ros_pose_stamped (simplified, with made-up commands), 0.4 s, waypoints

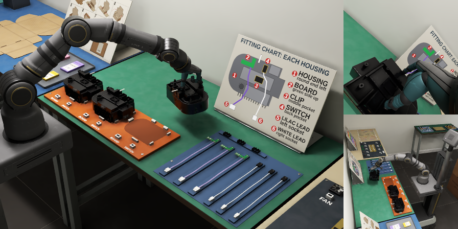R 617 -231 147, 0 1 -100, 99 -17 0, 50, tips 12 -3 104, 13 82 106, 5 37 53. Base. Camera -548 -1346 1079, 58 61 -55, 72 -69 -1
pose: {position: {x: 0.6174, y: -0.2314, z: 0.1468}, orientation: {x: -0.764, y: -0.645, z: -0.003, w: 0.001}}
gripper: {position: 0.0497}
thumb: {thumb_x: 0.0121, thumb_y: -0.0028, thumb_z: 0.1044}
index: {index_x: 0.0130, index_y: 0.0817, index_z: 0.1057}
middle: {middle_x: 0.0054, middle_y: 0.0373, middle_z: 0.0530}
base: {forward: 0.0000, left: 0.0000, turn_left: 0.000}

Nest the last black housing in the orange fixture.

pose: {position: {x: 0.5952, y: -0.2311, z: 0.1505}, orientation: {x: -0.864, y: -0.504, z: 0.000, w: -0.001}}
gripper: {position: 0.0348}
thumb: {thumb_x: 0.0135, thumb_y: 0.0194, thumb_z: 0.1050}
index: {index_x: 0.0137, index_y: 0.0609, index_z: 0.1073}
middle: {middle_x: 0.0054, middle_y: 0.0383, middle_z: 0.0529}
base: {forward: 0.0000, left: -0.0002, turn_left: 0.000}
